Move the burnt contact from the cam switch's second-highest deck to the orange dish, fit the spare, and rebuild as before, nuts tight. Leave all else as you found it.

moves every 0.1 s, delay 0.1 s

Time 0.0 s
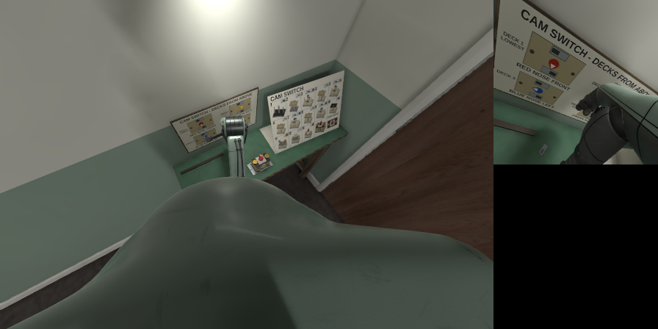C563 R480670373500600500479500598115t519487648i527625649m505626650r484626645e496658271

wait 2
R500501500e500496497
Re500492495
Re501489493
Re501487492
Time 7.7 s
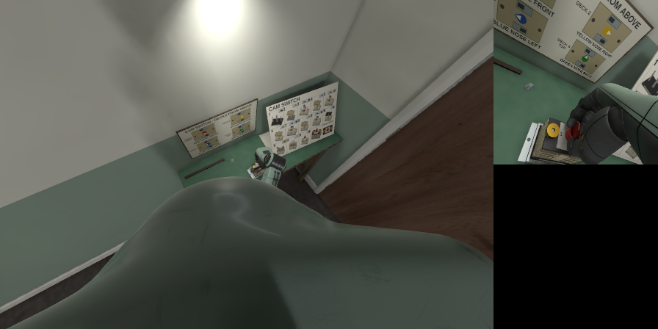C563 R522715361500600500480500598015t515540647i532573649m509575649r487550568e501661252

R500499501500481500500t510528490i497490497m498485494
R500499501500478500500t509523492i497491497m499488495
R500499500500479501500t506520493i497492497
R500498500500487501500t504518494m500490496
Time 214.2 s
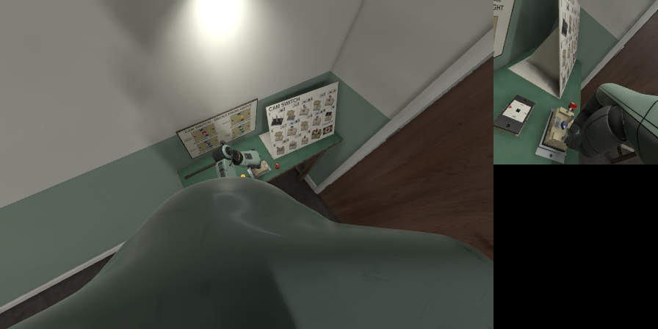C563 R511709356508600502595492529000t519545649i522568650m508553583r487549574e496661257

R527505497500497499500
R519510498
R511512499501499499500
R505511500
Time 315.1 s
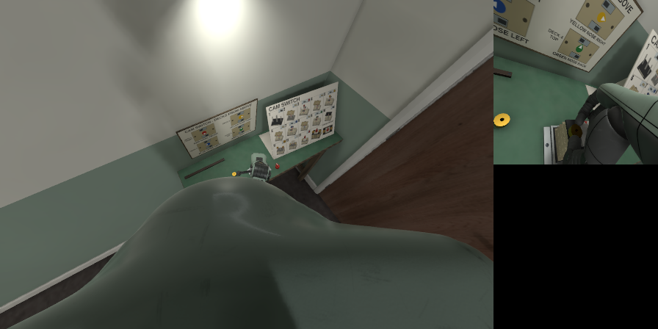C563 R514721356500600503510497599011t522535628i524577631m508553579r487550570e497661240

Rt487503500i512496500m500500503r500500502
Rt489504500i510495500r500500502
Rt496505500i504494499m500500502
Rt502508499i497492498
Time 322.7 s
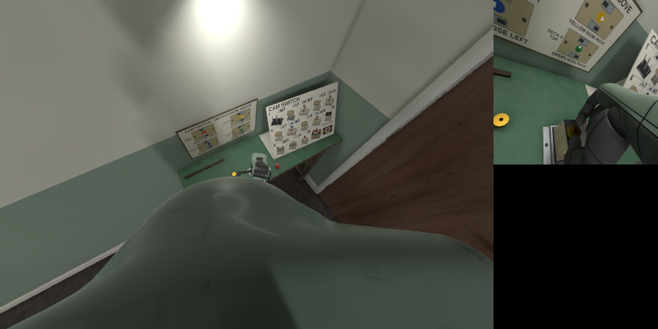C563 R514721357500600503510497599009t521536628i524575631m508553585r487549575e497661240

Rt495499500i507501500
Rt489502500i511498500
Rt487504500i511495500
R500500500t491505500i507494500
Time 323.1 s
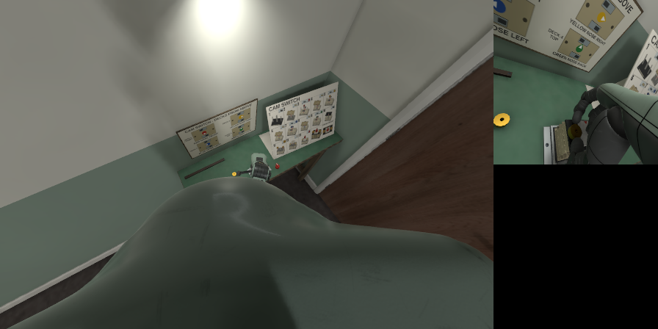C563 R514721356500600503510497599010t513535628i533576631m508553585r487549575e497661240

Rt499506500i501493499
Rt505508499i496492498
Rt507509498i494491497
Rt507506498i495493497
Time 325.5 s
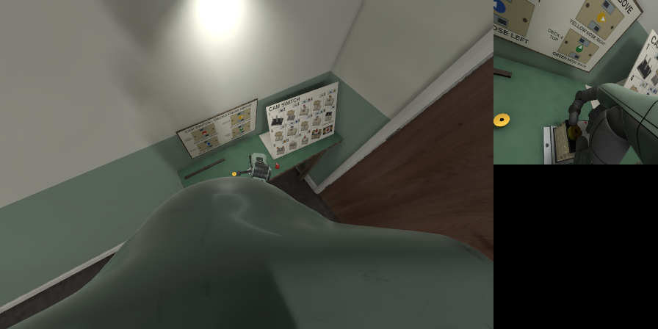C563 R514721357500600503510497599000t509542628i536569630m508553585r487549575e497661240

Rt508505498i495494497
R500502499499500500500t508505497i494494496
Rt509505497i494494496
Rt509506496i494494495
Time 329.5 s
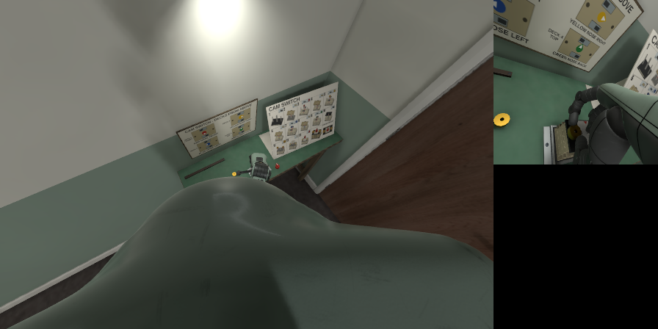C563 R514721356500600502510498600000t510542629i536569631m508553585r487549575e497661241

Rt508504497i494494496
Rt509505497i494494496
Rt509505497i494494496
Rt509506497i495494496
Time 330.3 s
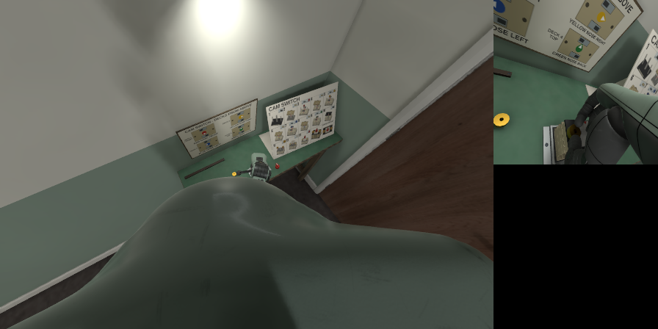C563 R514721357500600502510498600007t521537629i524573631m508553585r487549575e497661241

Rt501497500i501505500
Rt497498500i503503500
Rt491500500i508500500
Rt487502500i511496500
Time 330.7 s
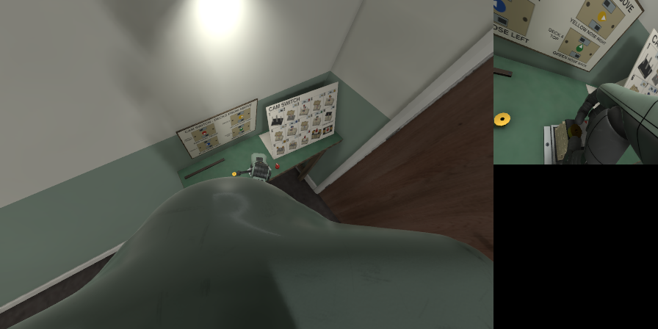C563 R514721356500600502510498600012t520534628i526578631m508553585r487549575e497661240

Rt488504500i510494500
Rt494505500i505494499
Rt502508499i499493498
Rt506510498i495491497
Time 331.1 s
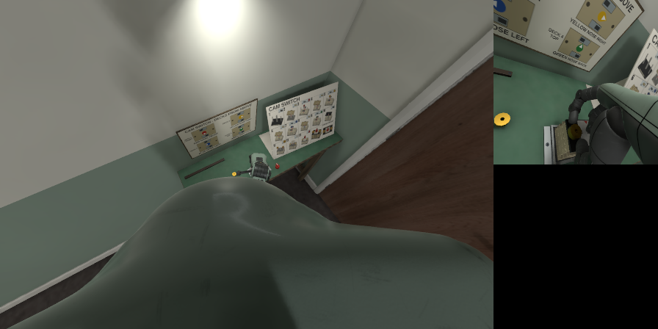C563 R514721356500600502509498600004t507539628i537571630m508553585r487549575e497661241

Rt508507499i495492498
hold
Rt507505498i495494497
Rt508505497
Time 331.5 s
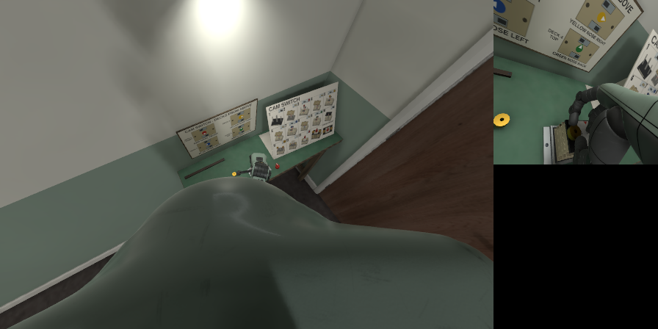C563 R514721357500600503510497600001t511541629i535569631m508553585r487549575e497661241

Rt509505497i494495496
Rt509505497i494495496
Rt509506497i494494496
Rt509507496i496493496
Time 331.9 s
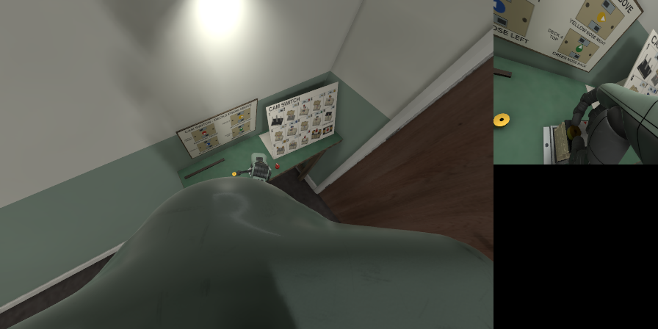C563 R514721357500600503510497600005t516538629i529573631m508553585r487549575e497661241

Ri497493496
Rt504499499i498500499
Ri499502499
Rt502497500i500505500
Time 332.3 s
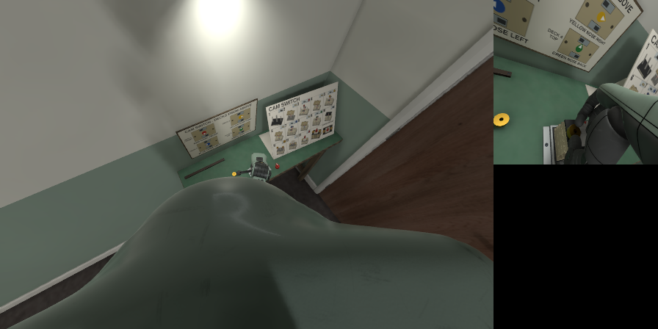C563 R514721357500600503510497600008t521537629i524574631m508553585r487549575e497661241

Rt500498500i502504500
Rt494499500i506501500
Rt488501500i510497500
Rt487503500i512494500
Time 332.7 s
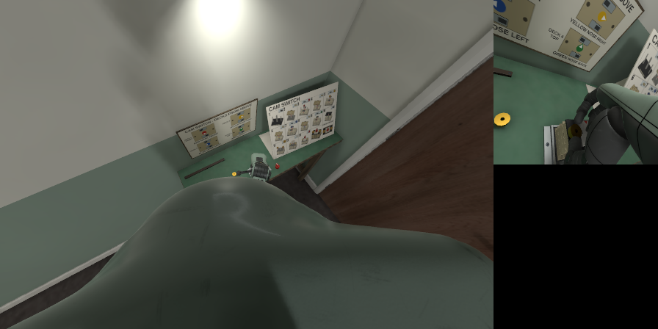C563 R514721356500600502510498600012t518535628i528578631m508553585r487549575e497661240

Rt491505500i507494500
Rt499507499i501493499
Rt505509498i496492497
Rt507509498i494491497
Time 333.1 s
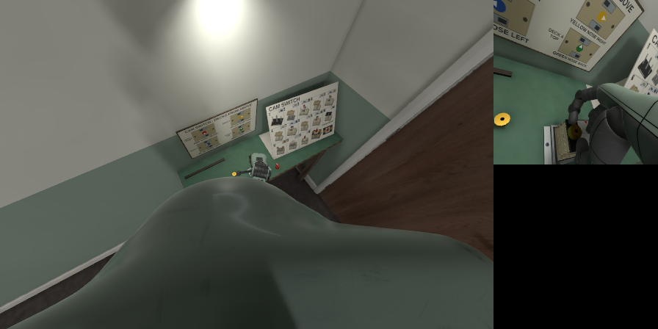C563 R514721356500600502510498600002t508541628i537570630m508553585r487549575e497661241

Rt506506499i495493497
Rt507505498
Rt507505498i496494496
Rt507505498
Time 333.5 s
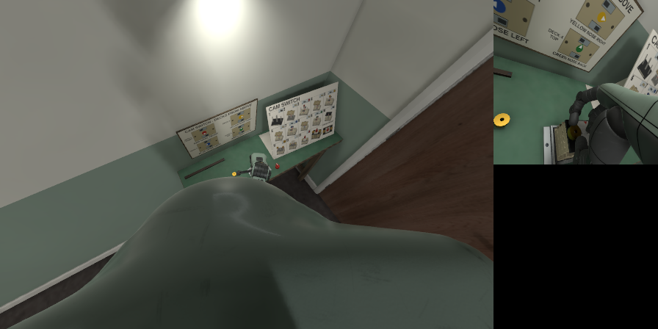C563 R514721357500600502510498600001t510541629i535570631m508553585r487549575e497661241

Rt507505498
Ri496494496
Rt507505497i495494496
hold
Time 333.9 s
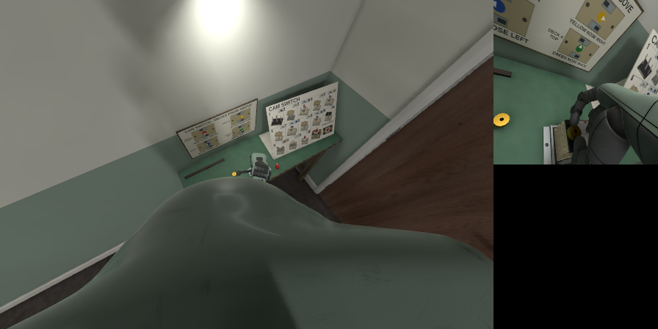C563 R514721357500600502509498600003t512540629i533571631m508553585r487549575e497661241

Rt506506497
Rt504506498i499494497
Rt501501499i501499498
Rt499498499i503503499
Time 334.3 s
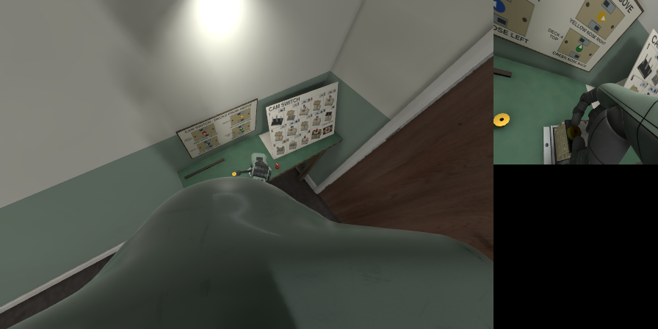C563 R514721357500600502510498600005t514539629i531572631m508553585r487549575e497661241

Rt499497500i501504500
Rt502497500i498504500
Rt505497500i494503500
Rt508498500i493502500
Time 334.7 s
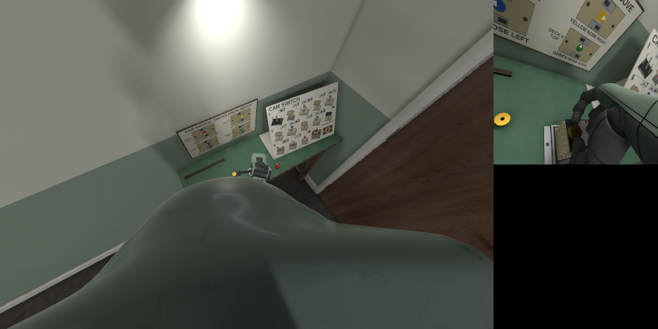C563 R514721356500600502510498600010t515536628i531577631m508553585r487549575e497661241

Rt499500500i501500500
Rt500499500i499501500m500500502r500500501
Rt503498501i496502500m500500505r500499504
Rr500499505
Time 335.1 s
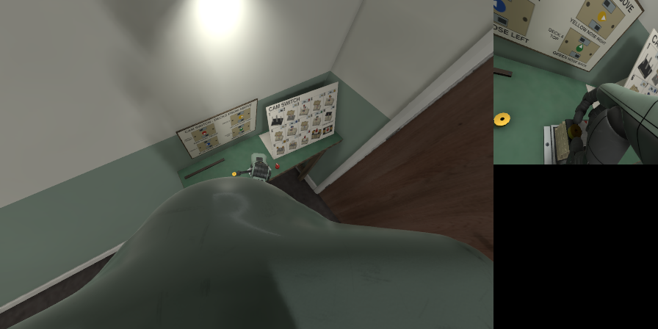C563 R514721356500600502510498600012t518535628i528578631m508553586r487549576e497661240

Rt503502500i497497500
Rt501505500i500495500
hold
Rt500503500i500495500
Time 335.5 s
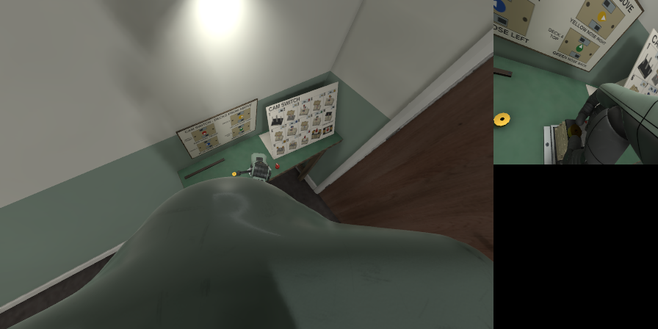C563 R514721356500600502510498600009t522536629i524576631m508553590r487548580e497661241

Rt500499499i500499499
Rt501501498i501497498m500499498r500500498
Rt501504497i501495497m500499496r500500496
Rt501505498
Rt501506499i501494498m500500496r500500496
Rm500500496r500500497
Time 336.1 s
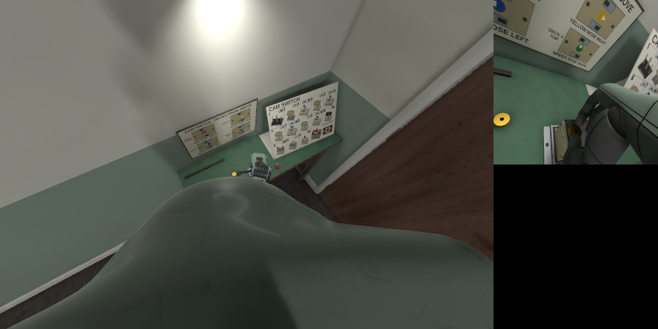C563 R514721356500600502510498600007t522537628i524574630m508552586r487549577e497661240

Rm500500496r500500497
Rt500506498i501493497m500500496r500501497
Rm500500496r500501497
Rm500500496r500501497
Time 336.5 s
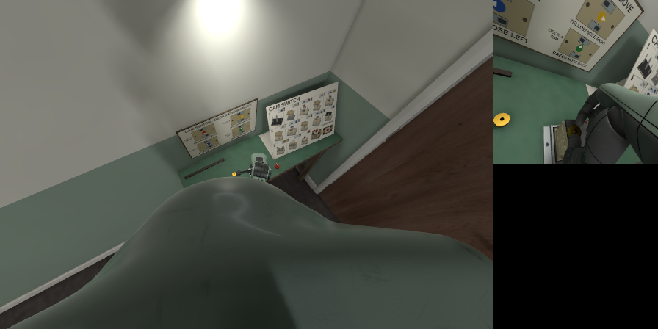C563 R514721356500600502509498600007t522537628i524574631m508552581r487549573e497661241

hold
Rm500501498r500501497
hold
hold
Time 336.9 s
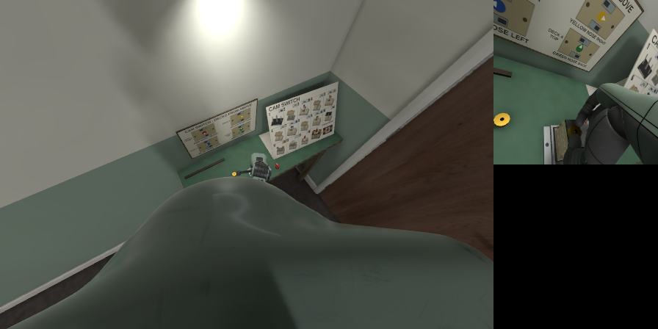C563 R514721356500600502510498600007t522537628i524574631m508552577r487550569e497661241

Rm500501499r500501499
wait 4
Ri501495498m500500501r500500501
Rt500499500i500503500m500500502r500499502
Rt500497500i501505500m500500503r500499503
Rt496498500i504504500m500500503r500499503
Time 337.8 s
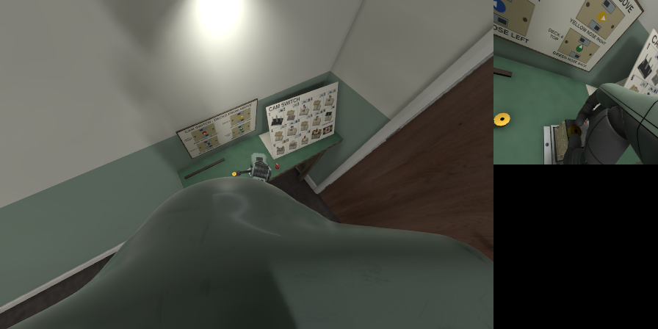C563 R514721356500600502510498600009t522537628i524576630m508554577r487551569e497661241

Rt490499500i509500500m500500503
Rt487502500i512496500m500500503r500500502
Rt489504500i510494500r500500502
Rt496506500i504494500
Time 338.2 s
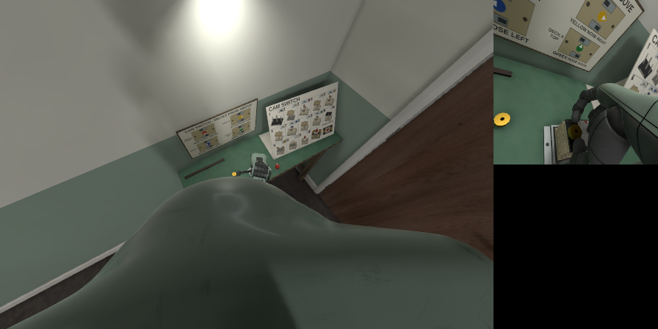C563 R514721356500600502510498600009t511536628i535576631m508554581r487550572e497661240

Rt502508499i497492498m500500501
Rt506510498i494491497r500500501
Rt507506498m500500501
hold
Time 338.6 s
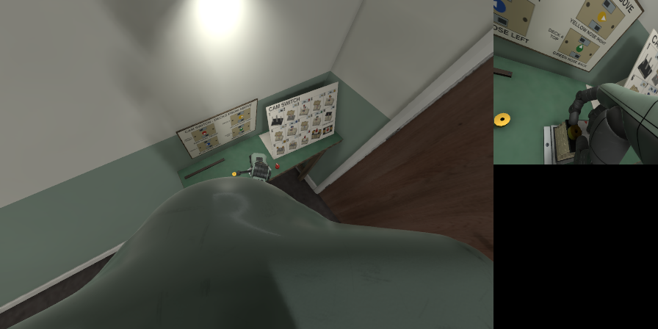C563 R514721356500600502509498600000t509543628i536570631m508554582r487550573e497661241

Rt508505498i495494497m500500501r500500501
Rt508505497i494494496
Rt509505497i494494496
Rt509506497i495494496
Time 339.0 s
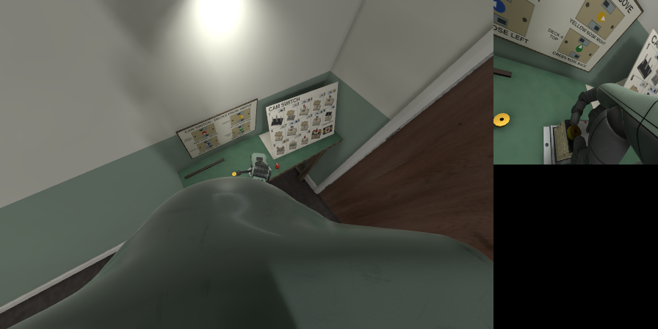C563 R514721357500600502510498600004t513540629i532572632m508554583r487550574e497661241

Rt508507497i495494496
Rt508507496i496493496m500500501
Ri497493496
Rt503499500i498500499
